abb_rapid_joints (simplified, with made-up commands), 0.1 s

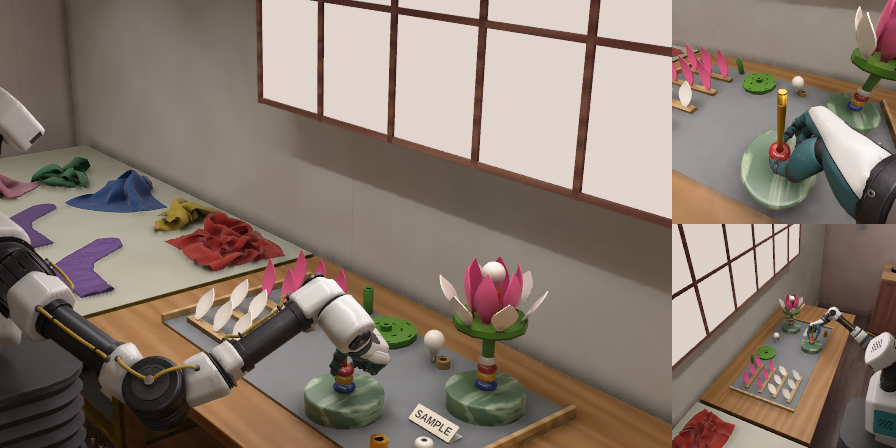R joints 42 65 80 94 -82 5, 534 -488 95, -3 54 -84, 100 5 0, 18, tips 15 23 124, 15 67 125, 7 45 62, -10 42 56, -22 42 51. Torso joints 190. Base. Camera -442 -1709 915, 58 75 -33, 79 -61 1
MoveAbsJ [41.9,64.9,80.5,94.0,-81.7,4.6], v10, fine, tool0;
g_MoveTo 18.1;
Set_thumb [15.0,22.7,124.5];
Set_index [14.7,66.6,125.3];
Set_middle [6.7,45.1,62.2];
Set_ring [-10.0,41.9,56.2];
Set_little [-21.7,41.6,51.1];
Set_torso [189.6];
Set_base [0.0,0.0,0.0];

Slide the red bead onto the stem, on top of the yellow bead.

MoveAbsJ [42.1,64.6,80.3,93.7,-81.9,4.5], v20, fine, tool0;
g_MoveTo 2.9;
Set_thumb [15.4,32.9,122.6];
Set_index [16.1,57.3,123.0];
Set_middle [6.7,45.2,62.3];
Set_ring [-10.5,41.5,56.7];
Set_little [-21.3,41.3,51.4];
